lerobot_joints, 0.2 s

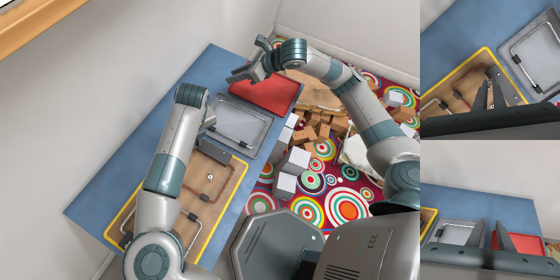R joints 57 60 -33 118 -122 89 39, 667 -391 129, 67 3 -74, 4 -100 0, 34. L joints 97 1 -86 72 -85 96 45, 635 -92 78, 1 0 -100, -44 -90 0, 13. Torso joints 529. Camera 442 141 735, 22 -38 -90, -84 -55 3
{"right_j1.pos": 56.9, "right_j2.pos": 59.8, "right_j3.pos": -32.7, "right_j4.pos": 117.9, "right_j5.pos": -121.5, "right_j6.pos": 89.4, "right_j7.pos": 38.6, "right_grip.pos": 27, "left_j1.pos": 97.1, "left_j2.pos": 0.5, "left_j3.pos": -86.3, "left_j4.pos": 71.8, "left_j5.pos": -84.9, "left_j6.pos": 95.7, "left_j7.pos": 45.5, "left_grip.pos": 10, "t1.pos": 529.2}

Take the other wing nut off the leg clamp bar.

{"right_j1.pos": 56.8, "right_j2.pos": 59.8, "right_j3.pos": -32.7, "right_j4.pos": 117.9, "right_j5.pos": -121.5, "right_j6.pos": 89.3, "right_j7.pos": 38.5, "right_grip.pos": 27, "left_j1.pos": 95.5, "left_j2.pos": 8.3, "left_j3.pos": -86.9, "left_j4.pos": 80.1, "left_j5.pos": -85.6, "left_j6.pos": 94.8, "left_j7.pos": 46.3, "left_grip.pos": 0, "t1.pos": 529.1}
